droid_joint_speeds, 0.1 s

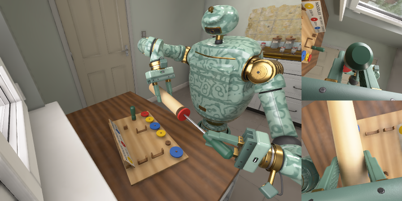R joints 119 10 -91 84 -93 85 -38, 502 83 237, 2 40 -92, 100 -5 0, 44. L joints 21 34 25 103 139 -87 -116, 516 337 217, 56 -83 5, 3 9 100, 25. Torso joints 250. Base. Camera 807 528 520, -41 -78 -48, -87 49 -5

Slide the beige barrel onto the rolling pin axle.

[-0.03, -0.41, -0.01, -0.44, 0.00, -0.01, -0.03, 0.69, -0.03, -0.17, -0.16, 0.38, -0.37, 0.27, 0.14, 0.99, 0.000, 0.000, 0.000, 0.00]
